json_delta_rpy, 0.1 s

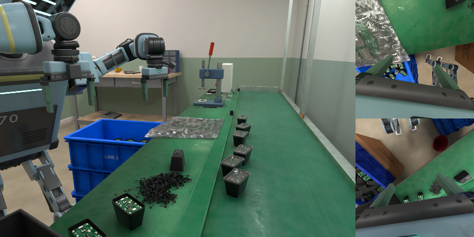R 429 52 252, 0 0 -100, 0 100 0, 110. L 352 457 217, 0 0 -100, 0 -100 0, 110. Camera 1098 -254 390, -63 73 -26, 75 66 0

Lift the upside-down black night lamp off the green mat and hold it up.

{"right": {"position": {"x": -0.1, "y": -0.1, "z": 0.0}, "grip": 0.67}, "left": {"position": {"x": 0.0, "y": 0.0, "z": -0.1}, "grip": 0.65}}
